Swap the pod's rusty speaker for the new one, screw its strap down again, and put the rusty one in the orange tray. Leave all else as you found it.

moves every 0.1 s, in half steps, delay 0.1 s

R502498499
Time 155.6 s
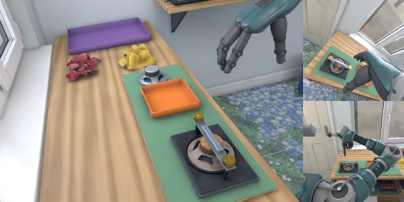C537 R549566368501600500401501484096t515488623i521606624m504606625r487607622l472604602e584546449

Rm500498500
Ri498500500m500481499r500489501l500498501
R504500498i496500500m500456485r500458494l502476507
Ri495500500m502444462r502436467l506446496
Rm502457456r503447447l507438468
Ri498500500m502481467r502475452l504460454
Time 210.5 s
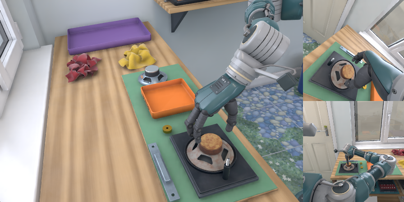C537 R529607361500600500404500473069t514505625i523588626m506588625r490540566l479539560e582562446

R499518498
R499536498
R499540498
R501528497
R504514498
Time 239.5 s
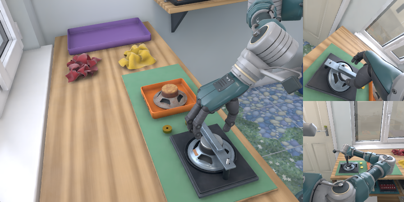C537 R528605361492600501403492479064t515507624i524585625m507586625r490541563l478540556e582562445

Rl500500501
Rt500498500i499503500m499494499l499501500
Rt500493500i496508500m498477490l500501500
Rt500488500i493513500m499458469r500500501l500500501
Rt500486499i493513499m500462455
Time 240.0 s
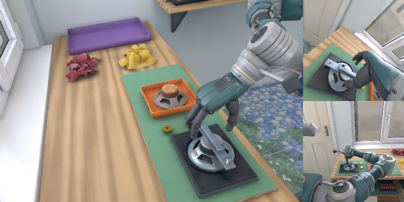C537 R528606361492600501403492479069t515500624i522595626m505575620r490541565l478540558e582562445

Rt500490498i495508498m502478460r500499501l500500501
Rl501500501
hold
Rm500500498
hold
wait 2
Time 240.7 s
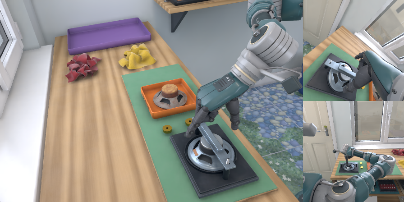C537 R528606361492600501403492479072t515488623i515605624m506544575r490540566l479539559e582562445

R485490516t501504501i500495501e504490509
R466482536501498497500t500513502i499488502e510484522
R449478555500496496500t500518501i499484501e514484529
R440482561500496496500t500515501i500486501e512488525
R432490567500496496500t500512500i500489500e514496524
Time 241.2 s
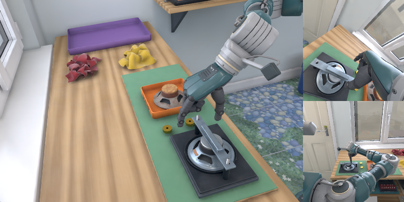C537 R520602370494600501403495477051t515502624i515591625m506544575r490540566l479539559e584560449

R432502567500496496500t500512500i500489500e510500517
R440526561498496496500t500514500i500489500e508508512
R452546549499496498500t500511500i500489500
R469558532501498497500t500503500i500496500m500500499
R483560519501498497500t500498500i500498500
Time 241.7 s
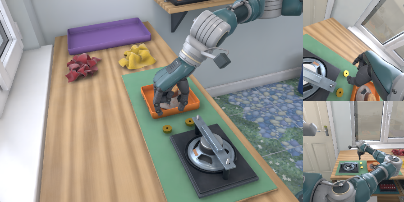C537 R505608386498600500404498474025t515519624i515575626m506544575r490540566l479539559e586561453

R493552508t500502500i500498500
R499540503500498500500t501505499i501492499r500500499
R502522499t500502500i500498500m500500501r500501500
R502506499t500503500i500497500
Rt499500500i500502500
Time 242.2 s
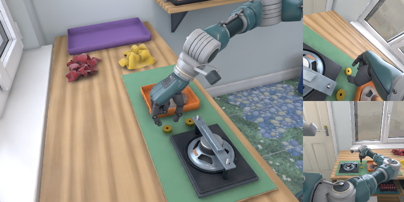C537 R503619388500600500404500472021t515521624i515571625m506544574r490540566l479539559e586566452

Ri500501500
R502502499t500499500
R502518499
R501532497
R503534496
R504526498500500500500
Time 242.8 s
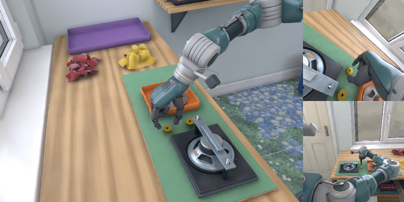C537 R503623388500600500404500472022t515521624i515572625m506544575r490541566l479539559e586568451

R504514498
hold
hold
hold
Rt500505500i500495500
hold
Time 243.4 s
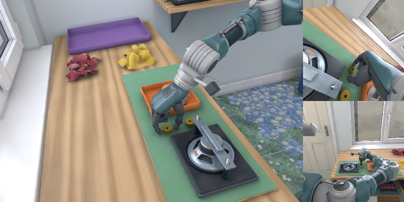C537 R503626388500600500404500472022t515521624i515572625m506544575r490541566l479539559e587569451

Ri500495500
Rt500504500i500494500
Rt500504500i500494500
Rt500504500i500494500
Ri500495498
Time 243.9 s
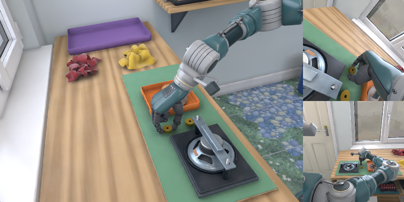C537 R503626388500600500404500472013t515527624i515566626m506544575r490541566l479539559e587569451

Rt501511497i502487496m500500497r500500498l500500499
Rt502519494i503481493r500500497l500500497
Rt502522493i504479493m500500497
R502488499t502522493m500500497r500500497
R502472499m500500497r500500497l501501498
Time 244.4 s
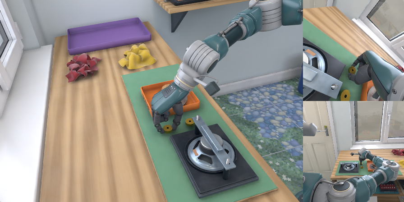C537 R503626388500600500404500472010t515529624i516564625m506544572r490541563l479540557e587569451

R506452490500498500500t502521493i502479492m500500497l501501498e497474504
R518438476500494500500m500500497r500500497l500501498
R531432459500494500500
R542436443500492500500t503521493m500500497r499500497l500500498
R551446430500492500500
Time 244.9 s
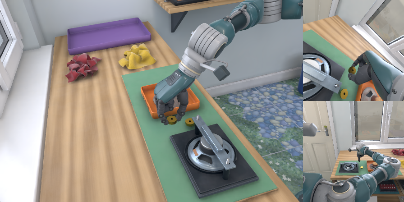C537 R507613382500600500405500469010t515529624i515564625m507544567r491541560l479541554e586564452

R556454421500492500500m500500497r500501497l500501498
R558464417500492500500
R560472416500492500500e483488468
R561480418500492500500m500501498r499501499l500500499e481486465
R560486421502492499500
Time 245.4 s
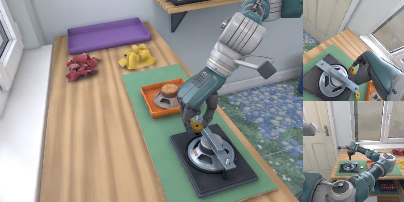C537 R522603361500600500408500462010t515529624i515564625m507544564r490541557l478542552e582560445

R553494429502492499500
R545498437500494500500
R538508449500496500500
R527516463500496500500
R518516476
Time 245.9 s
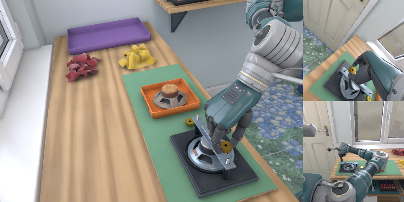C537 R533603344500600501410500457011t515529624i515564625m507545562r490542556l478541551e578560435

hold
hold
hold
hold
R499498498
R499500498
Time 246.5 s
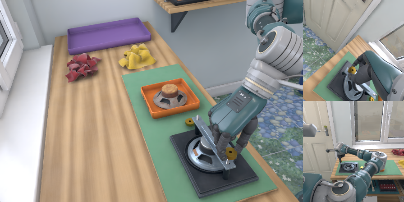C537 R534605343500600500410500456011t515529624i515564625m507545562r490542556l478541551e577561434

R501504497
R502506499
R502506499
R502504499
R502504499
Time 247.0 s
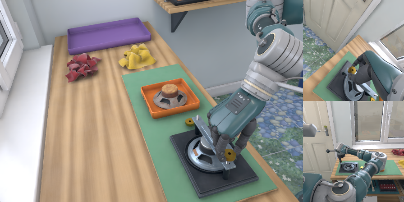C537 R534606343500600500410500456011t515529624i515564625m507545562r490542556l478541551e577561433

R502506499
R502506499
R504506498
R504504498
R501504497
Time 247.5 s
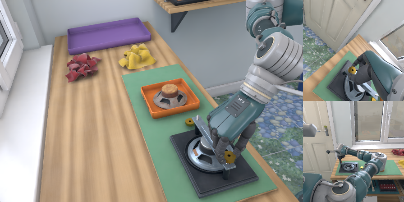C537 R534608343500600500410500456011t515529624i515564625m507545562r490542556l478541551e577562434

R501506497
R502506499
R502504499
R504502498
hold
hold
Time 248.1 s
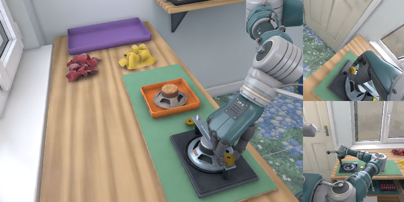C537 R534609342500600500410500456010t515529624i515564625m507545562r490542556l478541551e577563433

Rt501511497i502489497
Rt500499500i500499500
R502502499i500501500
Rt500498500i500501500
Rt500498500i500501500
Rt500497500i500502500
Rt500494500i500507499m500499504r500500503l500499501
Rt500495500m500498507r500499504l501498505
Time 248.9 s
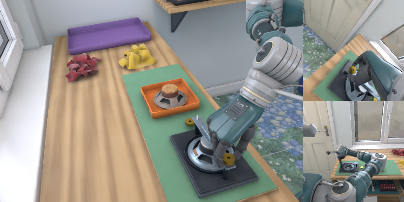C537 R534609342500600500410500456016t515525624i515567626m507545562r490542556l478541551e577564433

Ri500504500m500498508r500498508l500499504
Rm500499507
R506496489m500500505l500500502
R509494472r500500502
R520494473r500500502l501500502e495494485
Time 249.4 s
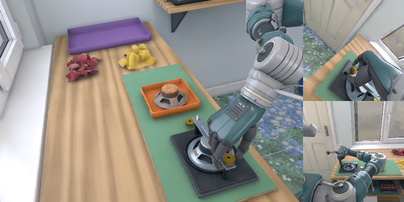C537 R535609341500600500410500456022t515521624i515573626m507543573r490540564l478540556e577564433

R539496495e502492508
R531498519l501500502
R497500530
R476500538
R480502551l500499501
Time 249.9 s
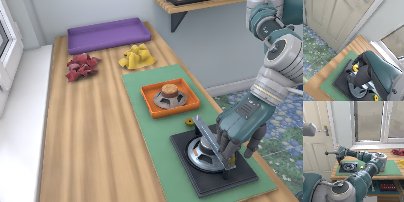C537 R538608342500600500410500456023t515521624i516575626m507543574r490540566l479540559e578562434

R474502539i499495499
R448500498i500493499
R452498463i500498499
R497500457500500500500
R527498459i500501500
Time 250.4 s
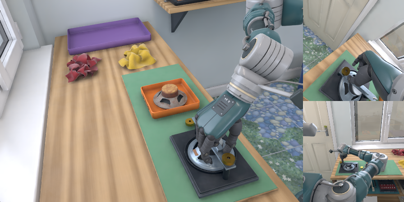C537 R528609344500600501410501456022t514520624i515572625m507543574r490540566l478539559e578563434

R524498449e489498463
R530498460t506504501e493496475
R558498497t506508500e504500514
R556500534t503504500e513500547
R509500542t500501500
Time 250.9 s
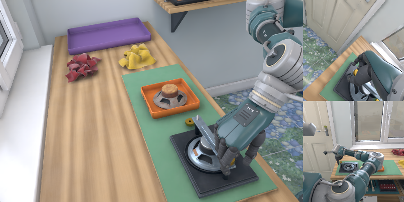C537 R539609338500600500410500456021t516522625i515572625m507543574r490540566l478539559e576563430

R478500542t499499500
R480502551i499499500
R473502541i498495500
R446500499i499491500
R450498464i500497500
